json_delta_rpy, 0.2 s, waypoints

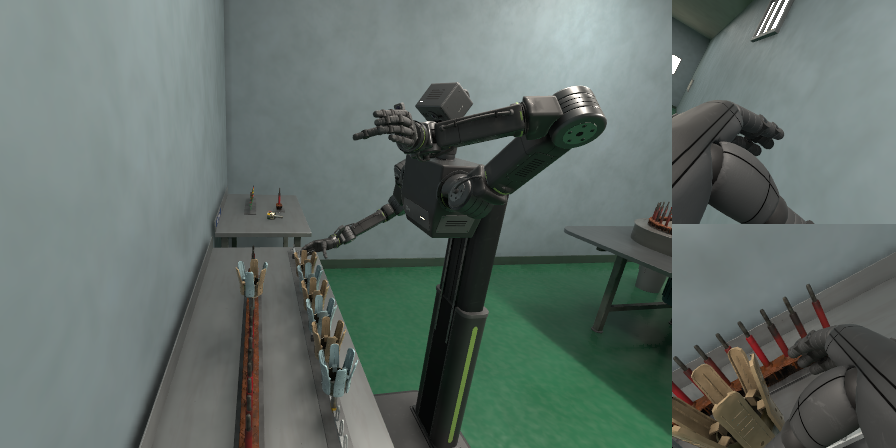R 401 -337 161, 46 81 -37, 87 -49 0, 81, tips 12 -17 101, 18 95 101, 3 95 102, -10 96 99, -23 91 83. L 448 419 732, 98 16 -15, 9 -91 -41, 81, tips 13 10 103, 18 -89 104, 3 -90 105, -11 -90 102, -24 -88 86. Base. Camera 643 1047 757, -22 -93 -31, -98 21 7

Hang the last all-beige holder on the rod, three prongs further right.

{"right": {"position": {"x": -40.1, "y": -23.7, "z": 41.6}, "rotation": {"roll": 0.2, "pitch": -0.3, "yaw": 0.2}, "thumb": {"thumb_x": -0.5, "thumb_y": -0.5, "thumb_z": -0.8}, "index": {"index_x": -0.1, "index_y": 0.2, "index_z": -0.1}, "middle": {"middle_x": 0.1, "middle_y": 0.3, "middle_z": -0.7}, "ring": {"ring_x": 0.1, "ring_y": 0.1, "ring_z": -0.1}, "little": {"little_x": 0.0, "little_y": 1.2, "little_z": -1.4}}, "left": {"position": {"x": -0.7, "y": 0.1, "z": 0.2}}}
